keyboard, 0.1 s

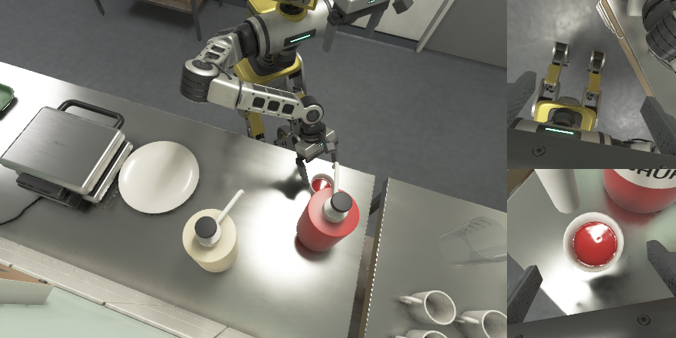R 220 793 388, 29 87 -40, -81 0 -59, 110. L 235 481 583, 0 100 0, -90 0 -44, 110. Camera 1758, 2 90 44, 100 -2 0

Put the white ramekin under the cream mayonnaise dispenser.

R> d2 f6 s3
